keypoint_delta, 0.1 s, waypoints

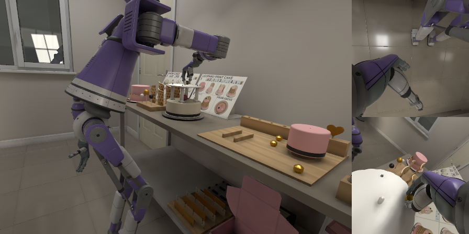R 78 65 1253, 0 100 -1, -70 1 71, 17, tips 15 32 124, 24 62 125, 7 65 125, -10 40 59. L -541 545 980, -22 40 -89, -25 -90 -35, 96, tips 15 12 123, 21 -106 124, 4 -106 125, -13 -107 122. Base. Camera 1079, 1 24 97, 100 -6 0

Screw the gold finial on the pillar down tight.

R501500500477501506521500495t501513496i499493498m499492497r500501498 L500500501499502499501501500 B500500500
